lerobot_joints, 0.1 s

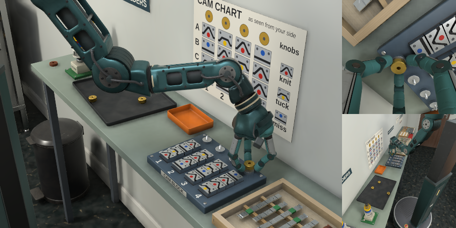R joints 1 25 73 -19 -62 -151, 583 -41 50, 1 0 -100, -89 45 -1, 27, tips 0 -22 152, 19 11 152, -19 11 152. Torso joints 761. Base. Camera 462 -976 729, -7 86 -50, 100 7 -1
{"j1.pos": 1.0, "j2.pos": 24.7, "j3.pos": 73.2, "j4.pos": -18.6, "j5.pos": -61.8, "j6.pos": -150.8, "grip.pos": 19, "thumb_x.pos": 0.0, "thumb_y.pos": -21.7, "thumb_z.pos": 152.3, "index_x.pos": 19.3, "index_y.pos": 11.1, "index_z.pos": 152.4, "middle_x.pos": -19.2, "middle_y.pos": 11.1, "middle_z.pos": 152.4, "t1.pos": 760.6, "forward.pos": 0.0, "left.pos": 0.0, "turn_left.pos": 0.0}

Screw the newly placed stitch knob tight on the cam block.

{"j1.pos": -0.5, "j2.pos": 25.4, "j3.pos": 71.8, "j4.pos": -26.3, "j5.pos": -65.1, "j6.pos": -137.0, "grip.pos": 5, "thumb_x.pos": 0.0, "thumb_y.pos": -15.8, "thumb_z.pos": 149.8, "index_x.pos": 11.3, "index_y.pos": 6.6, "index_z.pos": 148.4, "middle_x.pos": -10.9, "middle_y.pos": 6.2, "middle_z.pos": 148.5, "t1.pos": 760.6, "forward.pos": 0.2, "left.pos": 0.0, "turn_left.pos": 0.0}
